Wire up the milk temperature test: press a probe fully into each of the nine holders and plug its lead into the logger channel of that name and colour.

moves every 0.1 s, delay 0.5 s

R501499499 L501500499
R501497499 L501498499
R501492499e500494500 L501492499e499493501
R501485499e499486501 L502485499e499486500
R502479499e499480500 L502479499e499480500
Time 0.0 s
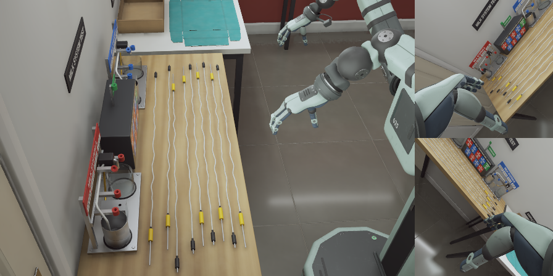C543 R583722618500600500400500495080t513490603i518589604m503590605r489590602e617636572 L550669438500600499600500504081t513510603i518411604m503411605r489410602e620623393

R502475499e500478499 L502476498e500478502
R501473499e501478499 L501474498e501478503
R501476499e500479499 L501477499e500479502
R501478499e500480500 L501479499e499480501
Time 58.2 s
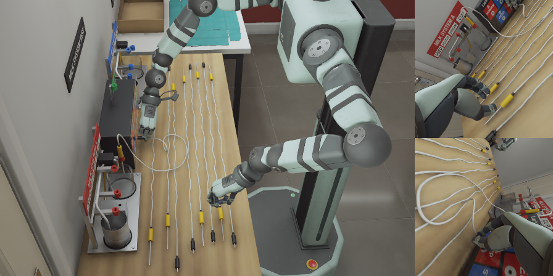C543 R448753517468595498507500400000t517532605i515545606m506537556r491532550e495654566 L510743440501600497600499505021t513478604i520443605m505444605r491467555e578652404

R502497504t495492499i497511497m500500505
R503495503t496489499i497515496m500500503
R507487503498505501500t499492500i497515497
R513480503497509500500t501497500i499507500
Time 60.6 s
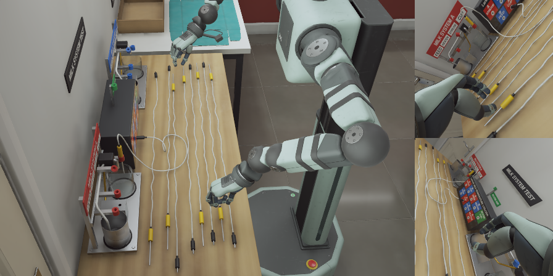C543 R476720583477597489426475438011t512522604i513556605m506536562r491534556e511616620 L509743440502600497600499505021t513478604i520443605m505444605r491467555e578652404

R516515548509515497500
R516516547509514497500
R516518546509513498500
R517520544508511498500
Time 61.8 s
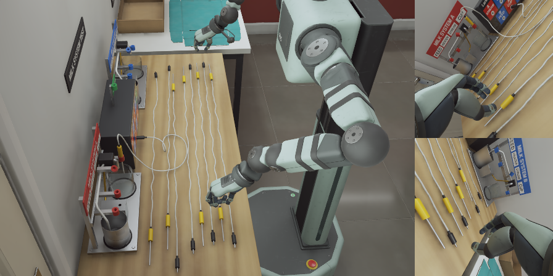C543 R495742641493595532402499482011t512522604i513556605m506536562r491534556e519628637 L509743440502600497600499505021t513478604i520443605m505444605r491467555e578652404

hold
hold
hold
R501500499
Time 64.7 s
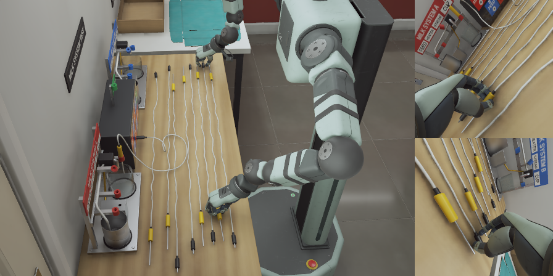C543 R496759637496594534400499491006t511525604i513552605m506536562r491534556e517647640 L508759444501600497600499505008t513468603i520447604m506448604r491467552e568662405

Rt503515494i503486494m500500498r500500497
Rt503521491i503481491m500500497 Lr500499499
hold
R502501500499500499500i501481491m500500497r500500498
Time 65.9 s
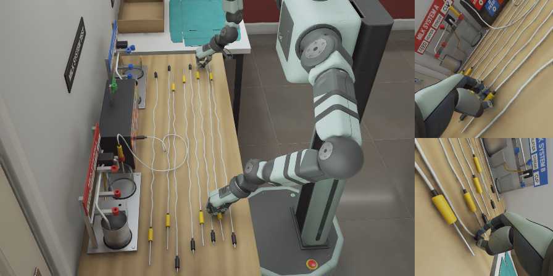C543 R496759637496594534400499492000t508532603i517547605m506536557r491534551e518647640 L508759444501600498600499505008t513468603i520448605m505449604r491464548e568662405

Rt507520492
hold
hold
hold
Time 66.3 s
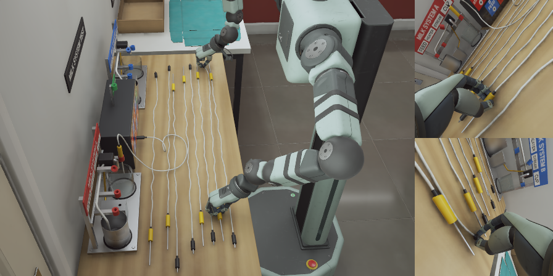C543 R496759637496594534400499491000t509531604i517547605m506536555r492532549e518647640 L508759444501600498600499505008t513468603i520448605m505449604r491464547e568662405

hold
R501501501t504510497i500493497
Rt500499500i500499500
Ri500501500
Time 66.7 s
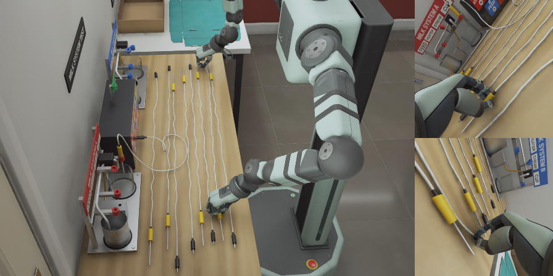C543 R496759637496594534400499491000t509531604i517547605m506536555r492532549e518646640 L508759444501600498600499505008t513468603i520448605m505449604r491464548e568662405

hold
Rt501501499i500502500
Rt501500499
Rt501496500i500507501
Rt502494500i499510501m500500504r500501503
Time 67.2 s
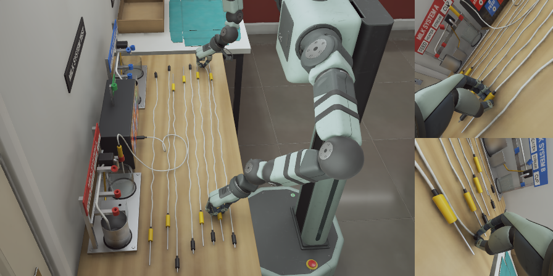C543 R496759637496594534400499492000t509529604i517548605m506536555r492532549e518646640 L508759444501600498600499505008t513468603i520448605m505449604r491464547e568662405

Rt504493501i497512501m500500505r500501504
Rt503497501i497512501m500500505r500501505
Ri495510500m500500504
R500499501r500501502
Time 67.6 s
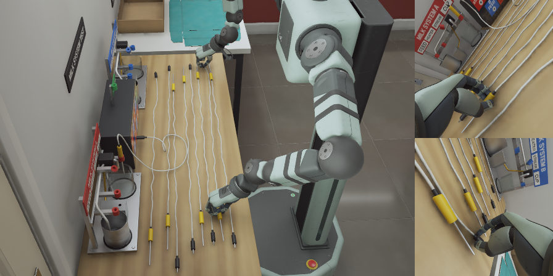C543 R496759637496594534400499491002t509528604i517548605m506536555r492532549e518646640 L508759444501600498600499505008t513468603i520448605m505449604r491464547e568662405

R501498501i498498500m500500502r500501502
R501498500t501508498i501493499r500501500
Rt502515496i503485497m500500498r500500498
Rt500499500i501500500m499501501r499500500
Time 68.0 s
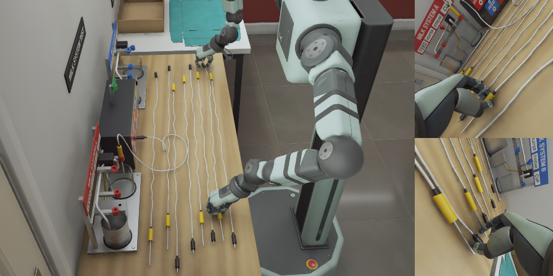C543 R496759637496594534400499491013t512522605i514558605m506536560r492533554e518647640 L508759444501600497600499505008t513468603i520448605m505449604r491464547e568662405

Rt500495501i500502501
Rt500498500i500499500m500501500r500500501
Rt499496501i499500501m500500501r500500501
hold
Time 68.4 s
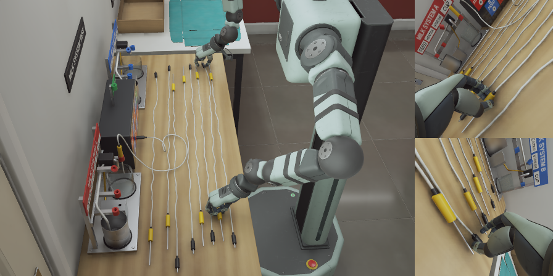C543 R496759637497594534400499491009t513525604i512558605m506536562r492534555e518646640 L508759444501600497600499505007t513468603i520448605m505449604r491464547e568662405

hold
R501479507t500498500
R501461512
R502462511
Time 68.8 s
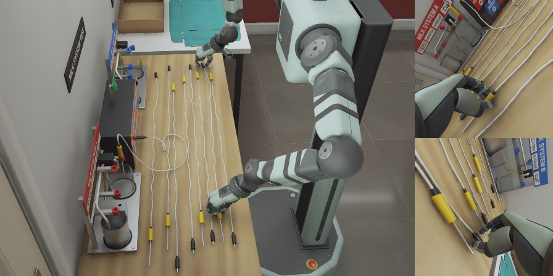C543 R496759637497594534400499491007t513526604i513555605m505537562r491534555e518646640 L508759444501600497600499505008t513468603i520448605m505449604r491464547e568662405

R502475508
R501487505
hold
R501499501
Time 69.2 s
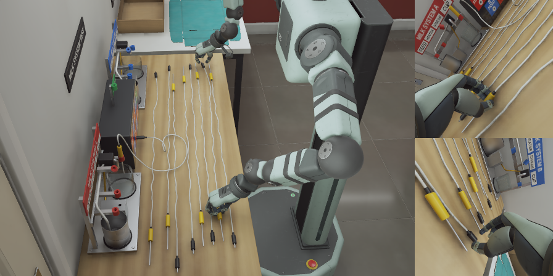C543 R496753639496594534400499491011t512523605i513557606m505537563r491534556e518643640 L508759444501600497600499505007t513469603i520448605m505449604r491464547e568662405

hold
hold
hold
R501505497500497500500
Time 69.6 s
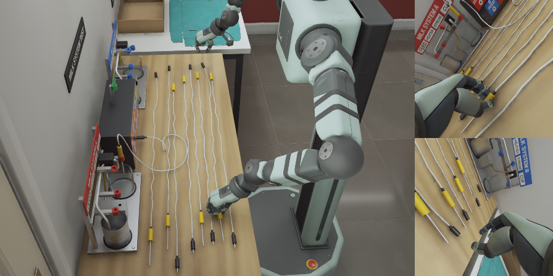C543 R496744642496594534400499491011t512522604i513557606m505537563r491534556e520631639 L508759444501600497600499505007t513469603i520448605m505449604r491464547e568662405

R501512495500493500500
R501520492500490500500
R501525491500488500500
R501524492500490501500
R501521494500494501500
R501516496500497500500
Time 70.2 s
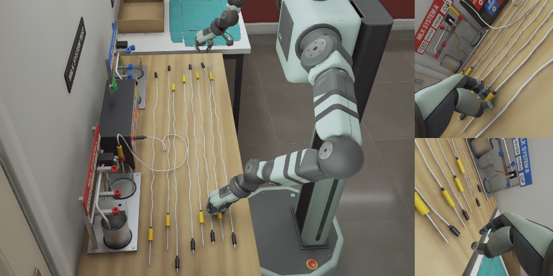C543 R496744642496594534401499490011t512522604i513557606m505537563r491534556e520631639 L508759444501600497600499505007t513469603i520448605m505449604r491464547e568662405

R501510497
R501504498
hold
R501500500
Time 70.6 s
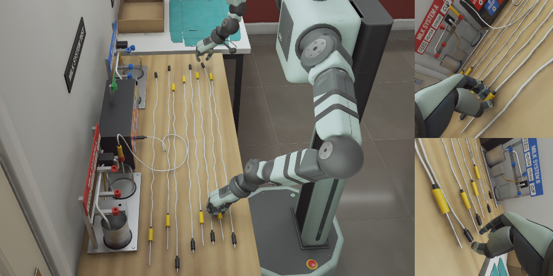C543 R496754639491594533403499475011t512522604i513557606m505537563r491534556e520642642 L508759444501600497600499505007t513469603i520448605m505449604r491464547e568662405

hold
Rt500502500i500497499
Rt501505500i501494500
hold
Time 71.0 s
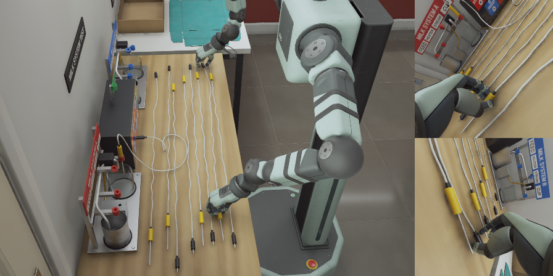C543 R496759637490594533404499472012t512522604i512556606m505537563r491534556e520648642 L508759444501600497600499505007t513469603i520448605m505449604r491464547e568662405

Rt501505500i501495500
Rt500504500i500494500
Rt500504500i501493500
Rt500504500i501493500
Rt501504499i501494498m500500499
Rt501511496i502487494m500500497r500500498
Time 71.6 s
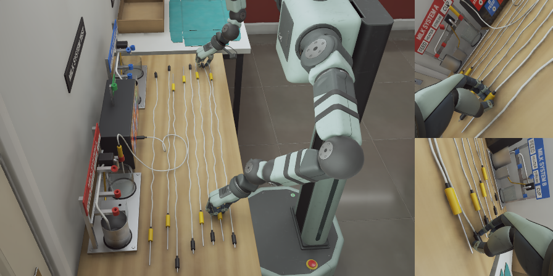C543 R496759637490594532404499472006t513526604i513552606m505537563r491534556e520648642 L508759444501600497600499505007t513469603i520448605m505449604r491464547e568662405

Rt502519492i503480490
Rt502520492i504480490m500500497r500500497
Rt502520492i503479491m500500497
Rt503520492r500500498
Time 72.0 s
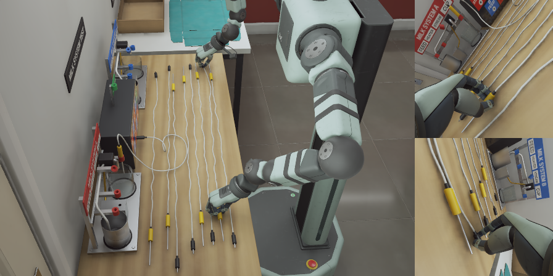C543 R496759637490594532404499472002t512528605i513549607m505537563r491534556e520648642 L508759444501600498600499505007t513469603i520448605m505449604r491464547e568662405

Rt504520492m500500497r500500498
Rt505520492r500500498
Rm500500498r500498498
Ri502484493
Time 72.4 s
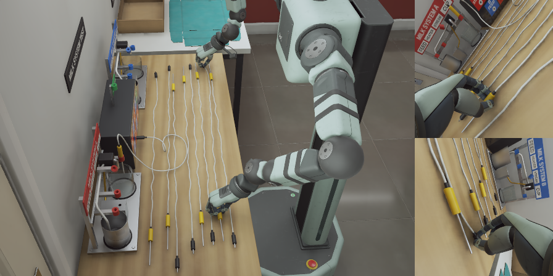C543 R496759637490594532404499472000t512530604i515547605m505537560r491534553e520648642 L508759444501600497600499505007t513469603i520448605m505449604r491464547e568662405

Rr500498499
hold
Rt505518493i493486493
Rt506515494i492486493
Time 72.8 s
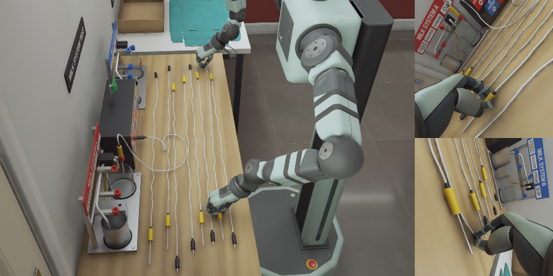C543 R496759637490594532404499472000t511529604i515547606m505537556r491534551e520648642 L508759444501600497600499505007t513469603i520448605m505449604r491464547e568662405

hold
hold
hold
Lt501487495i498509497m500507498r500499499
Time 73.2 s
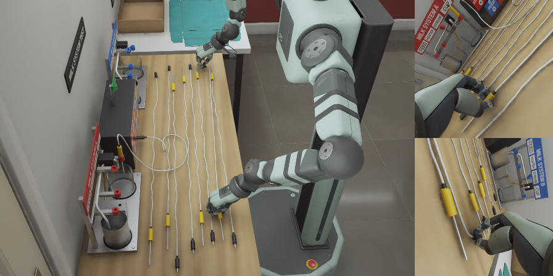C543 R496758637489594532404499473000t510532603i524544605m505537556r491532550e520647642 L508759444501600498600499505007t513469603i520448605m505449604r491464547e568662405

hold
hold
hold
Rt504508498i499492497
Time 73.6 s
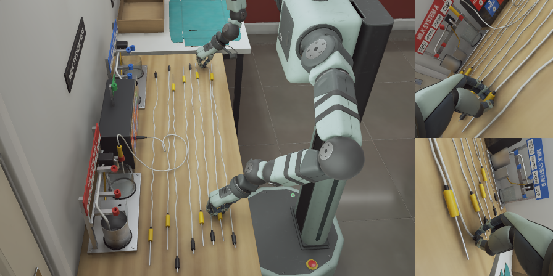C543 R496759637490594532404499472000t508531603i519546605m505537556r491532550e520647642 L509759444501600498600499505007t513469603i520448605m505449604r491464547e568662405

Rt500501500i500499500
Rt500499500i500501500
hold
Rt500500499i500502500
Rt501500499i500503500
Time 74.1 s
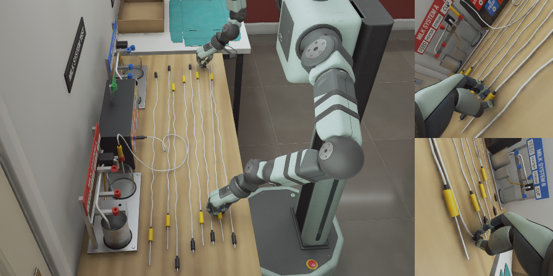C543 R496759637490594532404499472000t508531603i519546606m505537556r491532550e520647642 L508759444501600498600499505008t513469603i519448605m506449604r491463547e568662405

Rt502497500i500508501m500500502r500500502
Rt503493500i496512500m500500504r500501504
Rt505493501i494514500m500500505
Rt503496501i493513500m500500504r500502503
